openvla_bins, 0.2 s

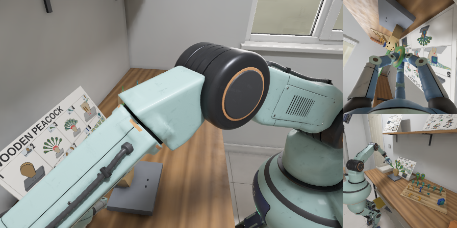R -186 188 490, 6 5 100, -100 -6 7, 0, tips 0 -10 146, 4 5 145, -5 5 145. Base. Camera 595, 2 -85 -52

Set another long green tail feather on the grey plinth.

128 128 132 128 128 128 60 128 128 128 128 128 128 128 128 128 128 128 128
